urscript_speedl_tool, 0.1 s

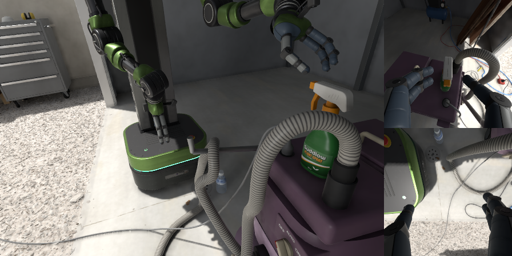R -170 433 776, 0 100 0, 35 0 -94, 126, tips 0 -75 146, 12 74 147, -12 74 147. L 268 136 493, 30 64 -71, -92 0 -39, 55, tips 0 36 145, 12 -35 146, -12 -35 146. Camera 929, -4 48 87, 100 9 0

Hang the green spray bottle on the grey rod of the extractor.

speedl(in_tool([0.000, 0.000, 0.000, 0.00, 0.00, 0.00]), a=5) # right
rq_move(0) # right
set_thumb([0.000, 0.000, 0.000]) # right
set_index([0.000, 0.000, 0.000]) # right
set_middle([0.000, 0.000, 0.000]) # right
speedl(in_tool([-0.003, 0.001, 0.112, 0.00, 0.00, 0.00]), a=5) # left
rq_move(164) # left
set_thumb([0.000, 0.000, 0.000]) # left
set_index([0.000, 0.000, 0.000]) # left
set_middle([0.000, 0.000, 0.000]) # left
